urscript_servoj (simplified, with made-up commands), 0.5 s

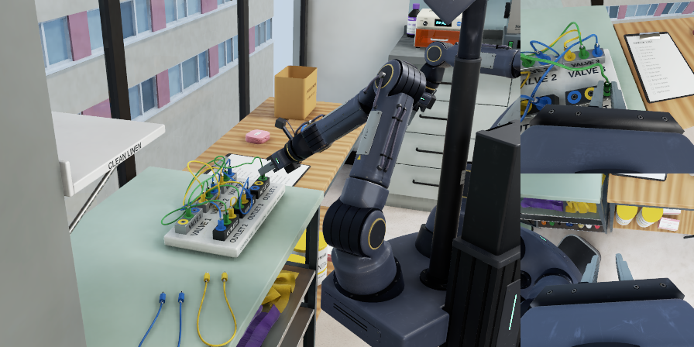R joints -22 -18 -15 112 -11 70 -38, 331 -240 212, 26 27 -93, 71 -71 0, 30. L joints -76 54 -65 113 -45 10 90, 536 100 89, 74 25 -62, 32 -95 0, 12. Torso joints 411. Base. Camera -786 1046 788, 75 -53 -40, -58 -82 -1
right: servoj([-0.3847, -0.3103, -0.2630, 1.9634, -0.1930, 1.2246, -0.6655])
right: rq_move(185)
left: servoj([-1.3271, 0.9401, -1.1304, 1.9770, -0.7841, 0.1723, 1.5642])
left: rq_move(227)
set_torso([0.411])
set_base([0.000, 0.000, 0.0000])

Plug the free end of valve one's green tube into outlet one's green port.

right: servoj([-0.3851, -0.3080, -0.2629, 1.9598, -0.1923, 1.2268, -0.6654])
left: servoj([-1.2743, 0.9398, -1.0796, 1.9764, -0.7727, 0.1644, 1.5518])
left: rq_move(255)
set_torso([0.410])
set_base([0.000, 0.000, 0.0001])
